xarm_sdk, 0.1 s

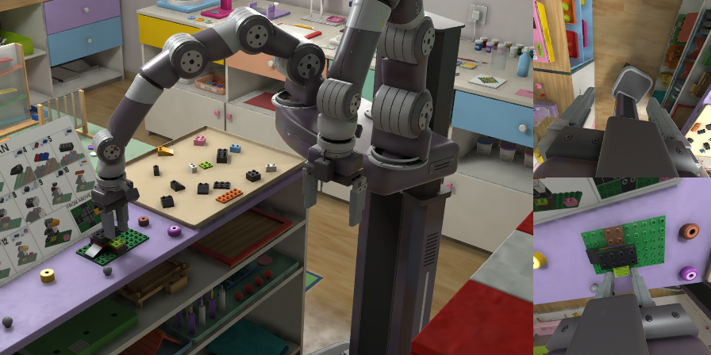R 541 -255 827, 0 0 -100, -93 -36 0, 32. L 302 281 1075, 0 0 -100, 30 -95 0, 94. Base. Camera 1082 1265 1777, -48 -75 -45, -85 53 1
right.set_servo_cartesian([540.7, -255.2, 826.9, 180.0, 0.2, -68.6])
right.set_gripper_position(293)
left.set_servo_cartesian([302.1, 280.8, 1074.9, -179.9, 0.2, 17.5])
left.set_gripper_position(850)
base.move(0.0, 0.0, 0.0)

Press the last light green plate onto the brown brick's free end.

right.set_servo_cartesian([525.9, -266.1, 861.9, 179.9, 0.3, -69.1])
left.set_servo_cartesian([301.7, 280.8, 1075.0, -179.9, 0.1, 17.5])
